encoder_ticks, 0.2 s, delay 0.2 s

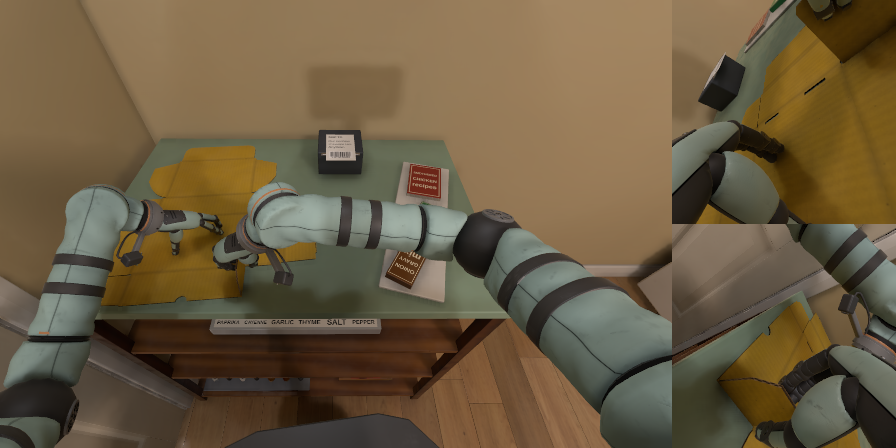R joints 69 19 -65 93 72 -68 11, 444 123 60, 28 -2 -96, 7 100 0, 21, tips 13 22 105, 18 56 105, 3 56 105. L joints 33 26 -1 85 83 -97 -23, 551 238 12, 14 4 -99, -47 88 -3, 81, tips 13 11 103, 18 -89 104, 4 -89 106. Torso joints 272. Base. Camera 119 -9 537, 64 -9 -76, -12 -99 1
2831,2265,1312,3103,2869,1277,2176,21,13,22,105,18,56,105,3,56,105,2429,2343,2035,3013,2987,942,1787,81,13,11,103,18,-89,104,4,-89,106,272,0,0,2048

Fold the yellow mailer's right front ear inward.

2836,2253,1311,3090,2869,1278,2175,9,13,29,105,18,49,105,3,50,105,2431,2339,2030,2999,2977,945,1783,75,15,7,105,18,-89,104,4,-94,105,272,0,0,2048
